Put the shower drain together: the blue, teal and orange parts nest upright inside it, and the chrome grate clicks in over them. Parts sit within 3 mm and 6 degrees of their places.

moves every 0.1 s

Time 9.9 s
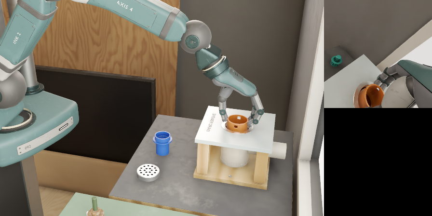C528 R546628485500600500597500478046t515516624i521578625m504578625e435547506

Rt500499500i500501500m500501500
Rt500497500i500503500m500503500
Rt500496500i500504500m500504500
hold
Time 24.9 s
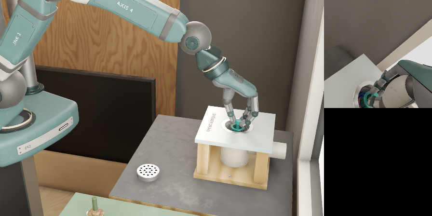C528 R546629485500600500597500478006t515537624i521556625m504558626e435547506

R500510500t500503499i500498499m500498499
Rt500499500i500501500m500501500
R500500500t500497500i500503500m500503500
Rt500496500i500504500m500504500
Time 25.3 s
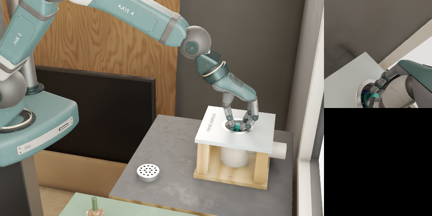C528 R546630485500600500597500478011t515534625i521559625m504561626e436547506

hold
Ri500503500
hold
hold
hold
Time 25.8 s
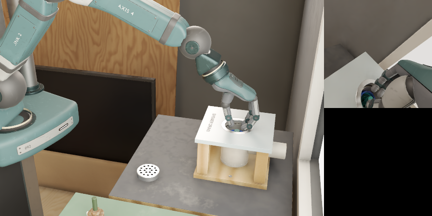C528 R546630485500600500597500478016t515531624i521562625m504563626e436547506

R500492500
R498485500t500494500i500505500m500505500
R486481497500501500500t500482500i500517500m500517500
R473482494500502500500t500472500i500528500m500522500
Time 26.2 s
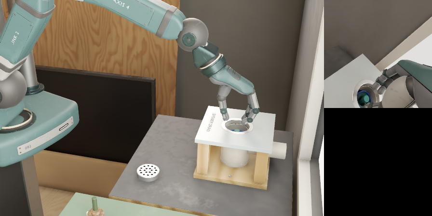C528 R542625484500600500597500477039t515520625i521574626m504574626e433545507

R461486491500503500500m500521500
R456492489500504500500m500514499
R453496488500505500500
R452498488500505501500
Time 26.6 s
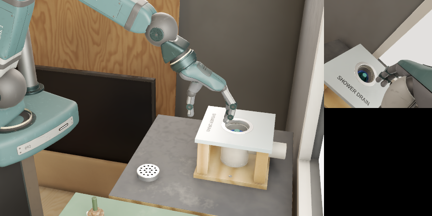C528 R524622480501600500596499471074t515502625i521591625m504592625e418538509

R453500489500505501500
R453503489500505501500
R454508488500506501500
R455514488500506501500
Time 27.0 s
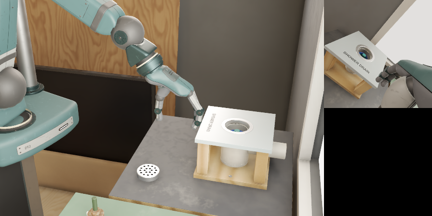C528 R505624476501600500593499464074t515502624i521591625m504592625e403535512

R460522489500506501500
R465529491500505501500
R473537492500504501500
R481541494500503500500
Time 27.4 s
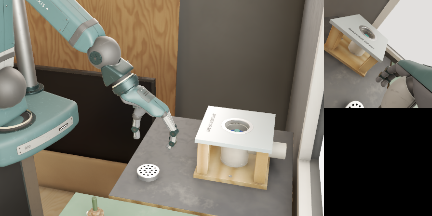C528 R492637474500600500590500457074t515502624i521591625m504592625e398534513

R489541496
R494537498
R498530498
R499522499
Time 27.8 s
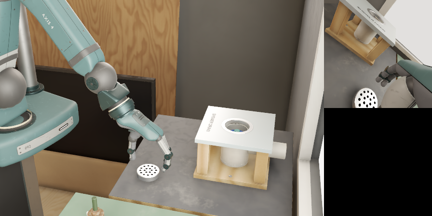C528 R490651473500600500590500456074t515502624i521591625m504592625e406535509

R500512499500500500500
hold
hold
hold
R500504501t500503500i500497500m500499500
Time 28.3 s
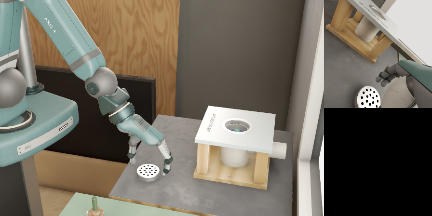C528 R490653473500600500590500456074t515502624i521591625m504592625e408536508

R500508501t500507500i499495500m500497500
R500510501t500501500i500498500m500499500
R500508500t500506500i500495500m500496500
R500505500t500502500i500498500m500499500
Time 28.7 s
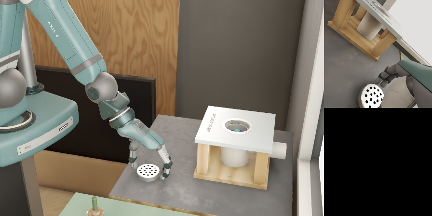C528 R490656473500600500590500456064t515508625i521586625m504589625e411537507

R500502500t500507500i500495500m500498500
Rt500498500i500502500
Rt500504500i500495500m500495500
Ri500495500
Rm500495500
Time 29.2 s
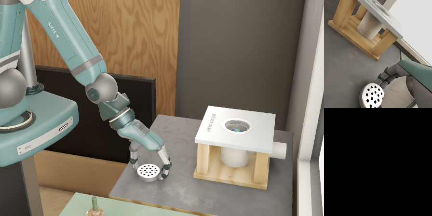C528 R490657473500600500590500456057t515511625i521582625m504585625e411537507

Rt500499500i500501500m500495500
Rm500495500
Rm500495500
Rt500502500i500499500m501500500
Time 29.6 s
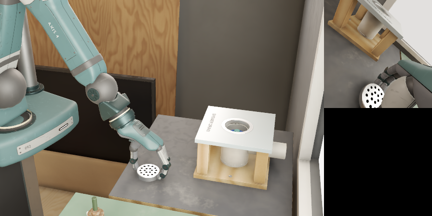C528 R490657473500600500590500456056t515510625i521582625m504580625e411537507

Rt500508500i500495500m500499500
Rt501513499i500492500m500498500
Rt501513498i500492499m500496499
Rt501514498i500491499m500494499
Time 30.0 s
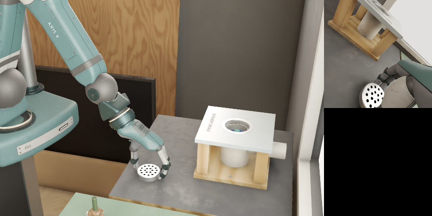C528 R490657473500600500590500456052t515513624i521580626m504581625e411537507

Ri499490499m500493499
Rm500494499
hold
hold
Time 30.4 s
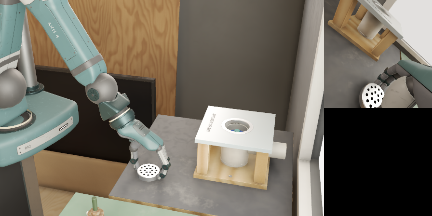C528 R490657473500600500590500456052t516513624i521580625m504580625e411537507

R500486500
R501471500
R505457501500499500500
R510451502500498500500
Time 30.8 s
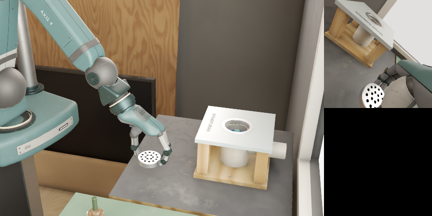C528 R491644473500600500590500457052t516512624i521580625m504580625e404535510

R520450504500497500500
R529454507500496500500
R539464509500494500500
R546473511500494500500
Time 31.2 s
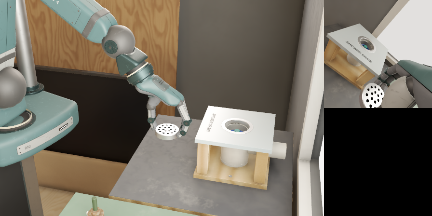C528 R504627476500600500593500463052t516512624i521580625m504580625e401535512

R551484512500494500500
R554491513500494500500
R556497513500494500500t499514499i500491499
R555499513500494499500
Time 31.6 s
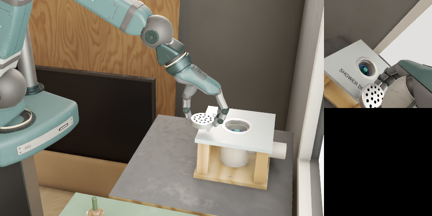C528 R526623480499600500596501472052t515512624i521580625m504580625e416538509

R551500513500495499500
R545500512500496499500
R536500509500497499500
R528500507500498499500
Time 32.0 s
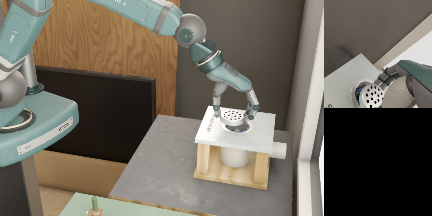C528 R543623484499600500597501477052t514512624i521580625m504580625e431544507

R516500504500499499500
hold
Rt502514498
hold
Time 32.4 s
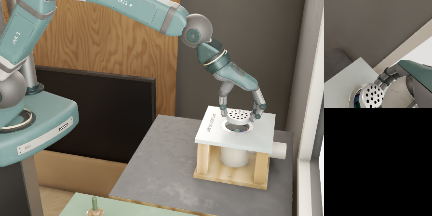C528 R546623485500600500597500478052t515512624i521580625m504580625e434546506

R499501500
R499505500
R499510500
R500512500
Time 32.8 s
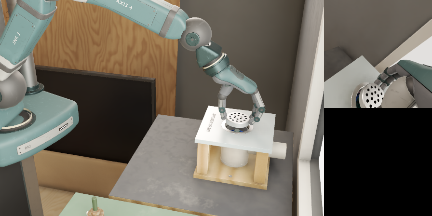C528 R546626485500600500597500478052t515512624i521580625m504580625e435546506

R500511500t500510499i500493499m500496499
Rt500504500i500498500m500499500
R500502500t500499500i500501500m500501500
Rt500497500i500503500m500503500
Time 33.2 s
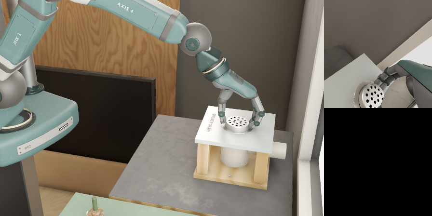C528 R546629485500600500597500478055t515511624i521581625m504581625e435547506

Rt500495500i500505500m500505500
Ri500506500m500506500
Rt500498500i500504500m500504500
Ri500501500
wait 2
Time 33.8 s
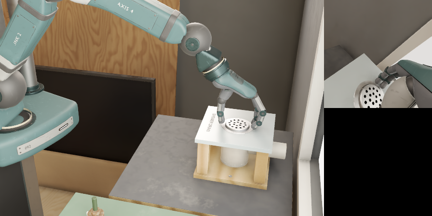C528 R546628485500600500597500478064t515507624i521586625m504587625e435547506

R500495500
R500490499t500507500i500494500m500494500
R500491499t500513500i500488500m500488500
Rt500512500i500488500m500488500
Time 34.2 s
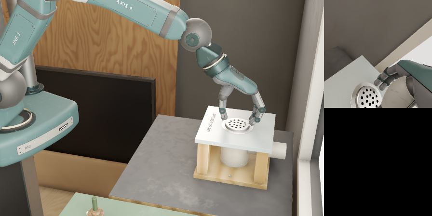C528 R546626485500600500597500478047t515516624i521578626m504578625e435546506

Rt500511500i500488500m500488500
Rt500508500i500494500m500495500
Rt500502500i500496500m500495500
Ri500499500m500499500
Rt500503499i500496499m500497499
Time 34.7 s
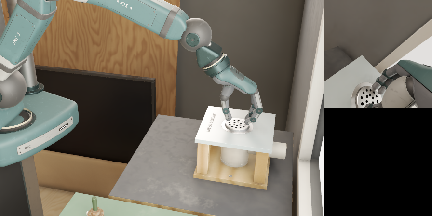C528 R546626485500600500597500478031t515523624i521569626m504569625e435546506

Rt500502500i500499500m500499500
R500503500t500504499i500497499m500498499
R500507500t501508498i500495499m500497499
R500509500t500500501i500501500m500501500
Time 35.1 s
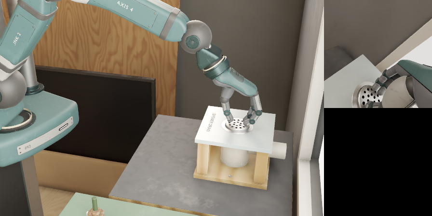C528 R546628485500600500597500478021t516529623i521564624m504566624e435547506

R499510500t500497501
R499511500i500505501m500502501
R500515500t499494501i500504501
Ri500505502
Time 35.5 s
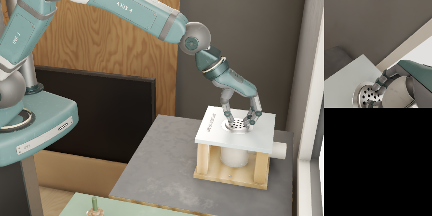C528 R546628485501600500597499477022t516529623i521565624m504567624e436547506

Rt499493502
Rt499492502i500507501
Rm500502501
R499515499t499491502i500508502m501503502
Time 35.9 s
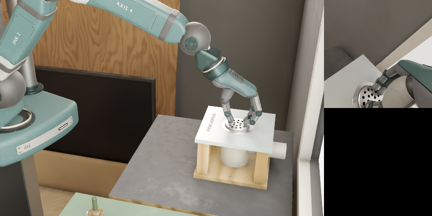C528 R546628485501600500597499477022t515529624i521566625m504567624e436547506

R499517499t499490502i500508502
R499519499i500508502
R499521500t499489502
R499523500
Rt499488502i500508501m500503502
Rm500504502
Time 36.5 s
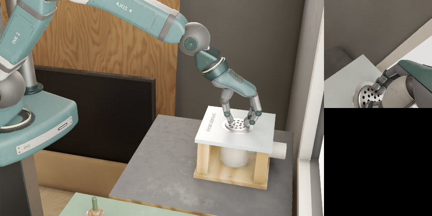C528 R546628485502600500597498477024t515528624i521567625m504567625e436547506

Rt499487502
hold
R499522499t498486502i500507501
R499511499t498485502m499505502
R499498499t498479501i500513500m499511501
R497479500t499465498i500527499m499525500
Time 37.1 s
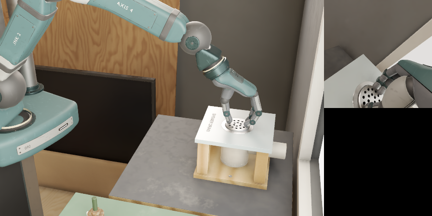C528 R546627485500600500597500477037t514520625i521574626m504571626e435547506

R493460501t500468496i500522498m500526499
R485455502t501491499i500509500m500515499
R480464503t501505501i500499501m501502500
R479473503t501509502
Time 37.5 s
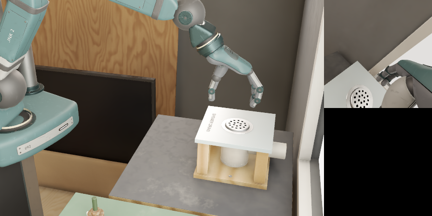C528 R541612486500600500597500477081t515497624i521593625m504594625e427542508

R482480503i500498500m500497500
R489489501
hold
R500500500
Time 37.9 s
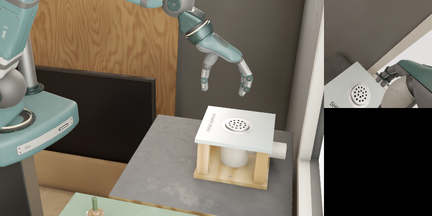C528 R536606486500600500597500477074t515502625i521591625m504591625e422540509

hold
hold
hold
hold
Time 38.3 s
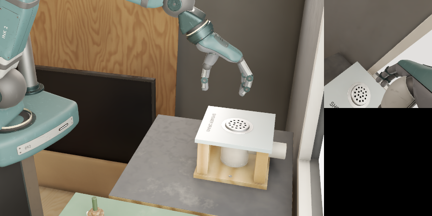C528 R536606486500600500597500477074t515502625i521591625m504591625e422540509

hold
hold
hold
hold
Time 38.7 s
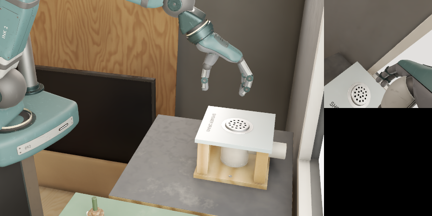C528 R536606486500600500597500477074t515502625i521591625m504591625e422540509

done
